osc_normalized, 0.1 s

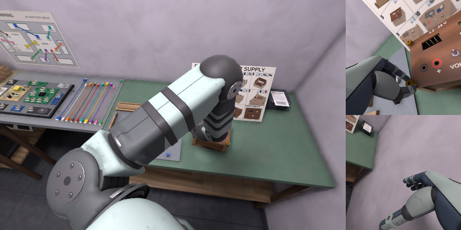R 332 -454 549, 0 0 -100, 100 0 0, 81, tips 13 -10 103, 18 89 104, 3 90 105, -11 90 102. L 472 255 101, -1 1 -100, -54 -84 0, 6, tips 14 -25 104, 14 -50 106, 5 -38 53, -8 -36 47. Base. Head 43 52. Camera 109 50 763, 45 42 -79, 69 -73 0

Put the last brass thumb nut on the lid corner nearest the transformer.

[0.000, 0.000, 0.000, 0.000, 0.000, 0.000, -1.00, 0.000, 0.000, 0.000, 0.000, 0.000, 0.000, 0.000, 0.000, 0.000, 0.000, 0.000, 0.000, 0.001, 0.000, -0.011, 0.000, 0.000, 0.000, 1.00, 0.000, 0.000, 0.000, 0.000, 0.000, 0.000, 0.000, 0.000, 0.000, 0.000, 0.000, 0.000, 0.000, 0.000, 0.000, 0.000, 0.000]
